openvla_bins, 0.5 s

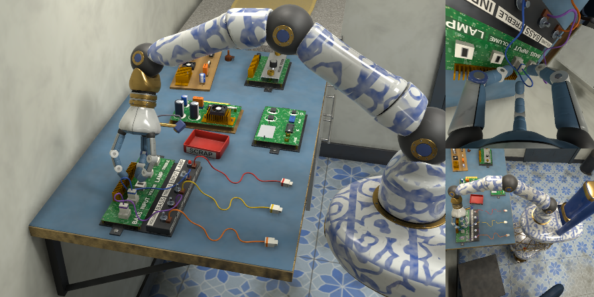R -194 56 1258, -12 99 7, -20 4 -98, 28, tips 0 -22 147, 20 11 147, -19 11 147. Base. Camera 830, 1 -83 -56

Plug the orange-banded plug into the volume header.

149 100 101 157 181 114 51 128 128 128 128 128 128 128 128 128 128 128 128
